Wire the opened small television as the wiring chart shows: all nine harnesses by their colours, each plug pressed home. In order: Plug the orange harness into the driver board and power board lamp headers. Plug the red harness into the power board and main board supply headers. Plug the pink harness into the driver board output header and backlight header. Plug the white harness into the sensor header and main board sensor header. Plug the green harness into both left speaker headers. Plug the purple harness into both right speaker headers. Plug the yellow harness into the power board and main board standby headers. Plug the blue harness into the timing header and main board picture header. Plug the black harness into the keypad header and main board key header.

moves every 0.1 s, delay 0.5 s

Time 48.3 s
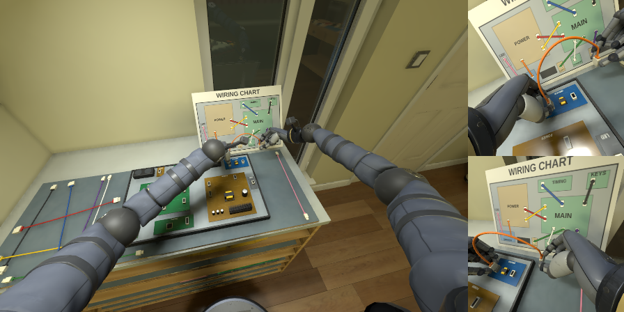C546 R532634398430570486481500598004t515533624i515562625m507544567r490542559l479540554e595585308 L495639381526596514522508403003t516466624i518441625m507455563r490457556l478458551e432606292

hold
hold
L500507500497500500500t503470487i505529486
L501508501496500500500t504467484i506532483
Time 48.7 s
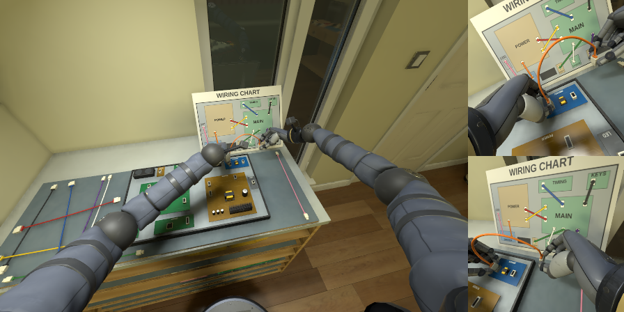C546 R532634398430570486481500598004t515533624i515562625m507544567r490542559l479540554e596585308 L495640381526595516521510403003t516466624i517440625m507455563r490457556l478458551e431607292

L501509500501500501500i506533482e498501499
L500510499506500502500
L499509499501500500500
L499509501494500499500
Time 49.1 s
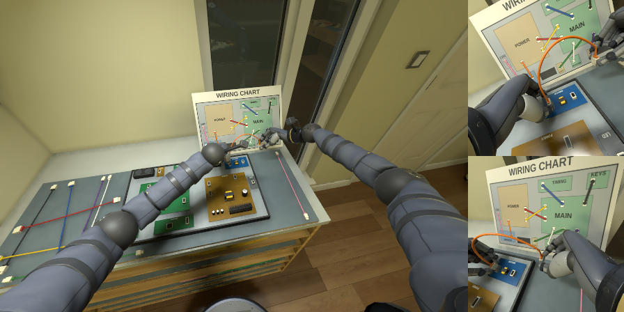C546 R532634398430570486481500598004t515533624i515562625m507544567r490542559l479540554e596585308 L495640381526596514522508403003t516466624i516440625m507455563r490457556l478458551e432606292

L500510501498500500500
L501510499504500502500
L500510499503500501500
L500508500498500500500
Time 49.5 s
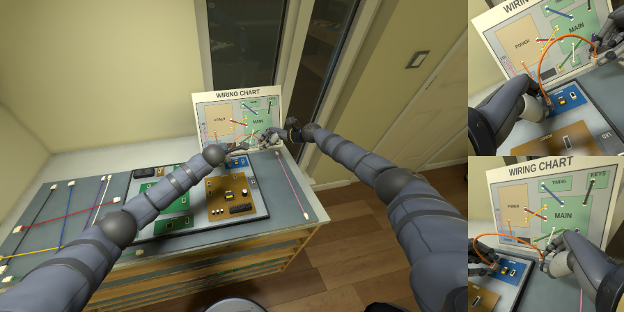C545 R532633398430570486481500598004t515533624i515562625m507544567r490542559l479540554e596585308 L495640381526595517521512403002t516465623i516440625m507455563r490457556l478458551e431606292

hold
L500508500498500500500
hold
hold
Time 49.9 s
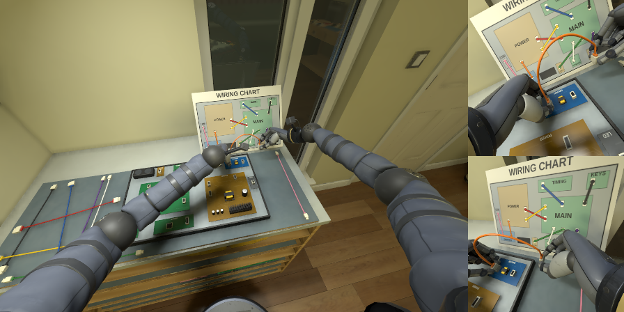C546 R532633398430570486481500598004t515533624i515562625m507544567r490542559l479540554e596585308 L495641381525595518521513403002t516465623i516440625m507455563r490457556l478458551e431607292

L500504500t501483494i503518493
R499501500 L500501500t499500500i500501500
R496499496499500498500 L500500500t500502500i500499500
R491496489499500497500e511488499 L500500500t500502500i499498500
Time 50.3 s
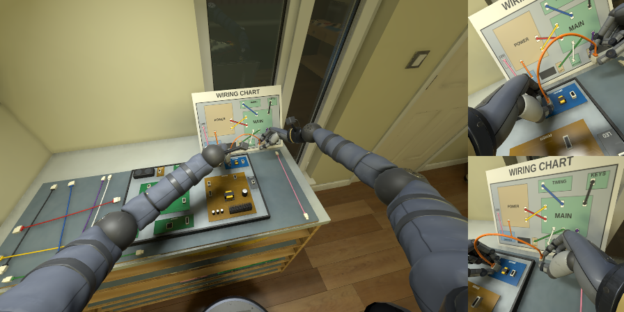C546 R532633398430570486481500598004t515533624i515562625m507544567r490542559l479540554e596585308 L495641381526595516521511403002t516465623i516440625m507455563r490457556l478458551e431606292

R484492479499500495500 L498497499t500503500i499497500
R478490471499500493500 L494492498t500506500i500494500m500500502r500501502l500501501
R474490465499500493500t500505499i501494499 L487487497i499495500m500499504r500503503l501502505
R472492463498500493500t500506498i501493498r500500499l500500499 L479485496499500499500t499504501m500501506r500502506l500501503
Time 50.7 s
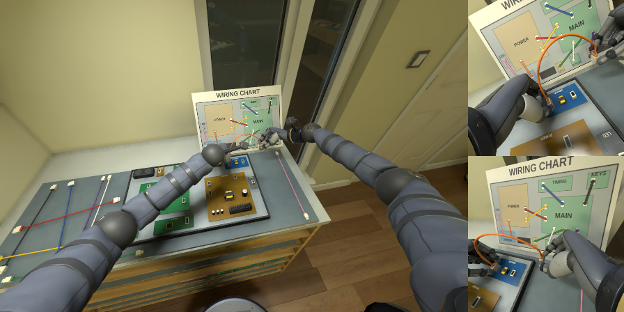C546 R531633397431571486481501598004t515533624i515562625m507544567r490542559l479540554e596584307 L495641380525595516521510403005t516467624i516438625m507455563r490457556l478458551e431606292

R471497462498500494500t500508498i501492498m500500499l500501499 L471487495498500498500m499500506r500501504l501502503e473495495
R471501463498500496500t500509497i501491497m500501498r499501498l500501498 L464491494498501497500l501502503
R474509466499500497500t501510497i502490497m500500497r499501498 L458495493497501496500m500500502r500500502
R477514470499500498500t502511497i502489497m500501498r500501498l500501498 L456499492496501495500m500500502r500500502
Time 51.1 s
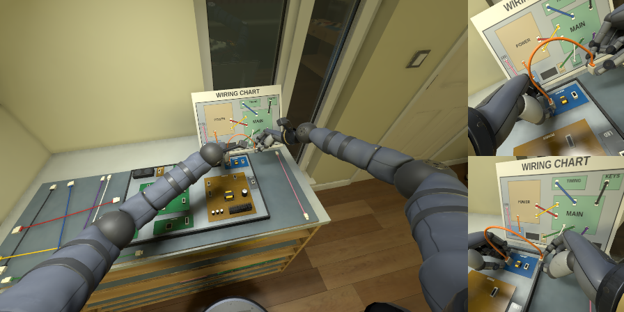C546 R521630384438577485481504598004t515533624i516561625m507544567r490542559l479540554e603574306 L491637380525595516521510403015t516473624i515432625m507455566r490460559l478460554e428606291

R482515475t501509498i501491498m500501498 L459500494497502495500m500500502r500500502l500500502
R487513483t501506499i500495499m500500499 L465500495497502495500m500500502r500500502
R493509491t501504499i500496499m500499501r500499501l501499501 L476500496
R498504497m500499503r500499502l501499502 L486500497499500498500r500499501l500499501
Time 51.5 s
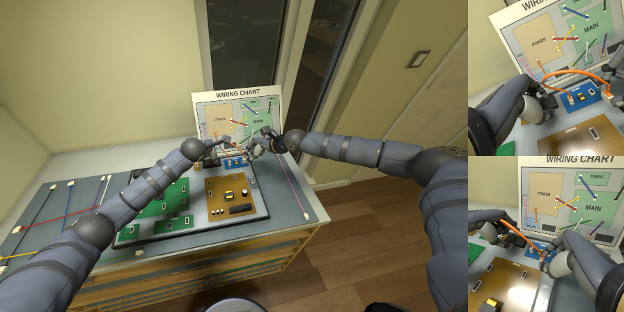C546 R510632368443581484482507598004t514534624i516561625m507544564r490543557l478541552e605568307 L475633377530595512521505402016t515474625i515431625m506456571r490460563l479462557e415605287

R500501499t501505499 L494500499499500499500m500501501
Lr500500501
hold
hold
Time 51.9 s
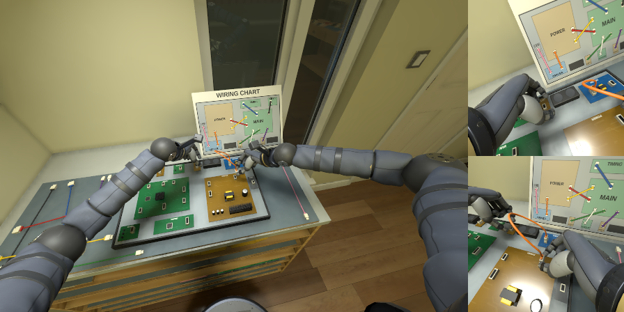C546 R505636362444581483482508598005t514533624i515561626m507544564r490542557l478541552e604574307 L463633374536593508519501402016t515474625i515431625m506456573r490460565l479462559e405604281

hold
R499504499501503495500
R499507499501505492500t501506498i501494498m500500501r500500501l500500501
R498506499501504494500
R498503501
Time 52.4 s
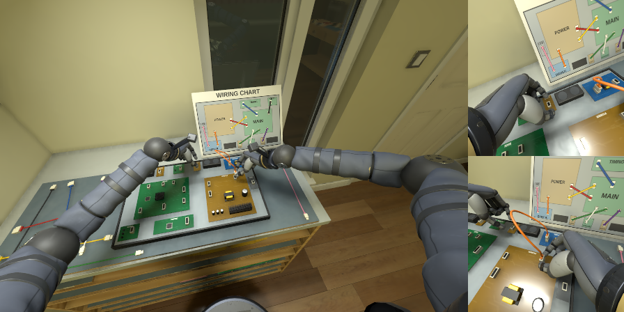C546 R505637362443581483482508598005t514533625i515561626m507544566r490542558l479541553e603574306 L462633374536593507519500402015t515474625i515431625m506457574r490460566l478461560e403603281

R498502501500500499500
R498501502500499500500i501495499r500500499
R497501502502497502500
R497502502503497505500
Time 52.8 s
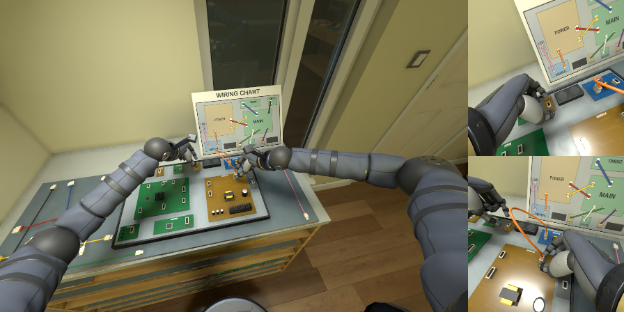C546 R505639362449585487487508599004t515533624i516561625m507544566r490542559l478541554e602576307 L462633374536593507519500402015t515474625i515431625m506457574r490460566l478461560e403603281

R500502500504501507500
R502502498506504509500t500508498i500494498m500500499l500500499
R504503498506503510500t501509498i501493498m500500498r500500499
R505503498506500509500t501510497i501492497m500501498r499501498l500500498
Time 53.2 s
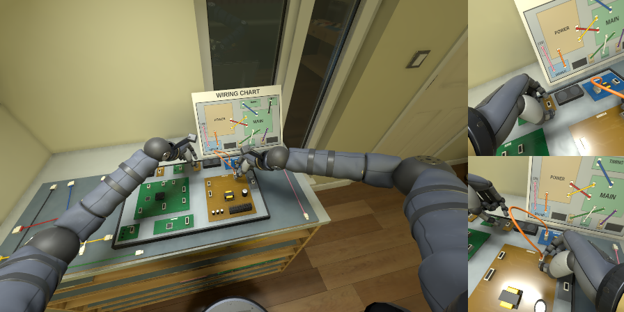C546 R504639363449585487485506599004t515533624i516561625m507544566r490542559l478541554e601576308 L462633374536593507519500402015t515474625i515431625m506457574r490460566l478461560e403604281

R504502498505499504500t501511497i502490497m500501498l500501498
R503502498503500499500t501512496i502489496
R501501498502502492500t500511497i501490497m500500499r500500499e497496504 L499500500
R499500498501503486500t500509497i501491497
